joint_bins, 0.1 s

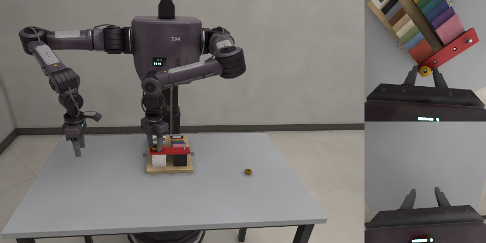R joints 107 82 -126 121 -72 -8 -142, 347 -354 972, 0 0 -100, 100 -1 0, 49. L joints 89 0 -108 104 -72 -6 152, 315 -61 954, 0 0 -100, 67 74 0, 40. Torso joints 838. Base. Camera 1225 -48 1553, -88 9 -47, 9 100 3

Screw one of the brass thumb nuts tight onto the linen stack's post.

128 128 128 128 128 128 128 114 128 128 128 128 128 128 128 0 128 128 128 128
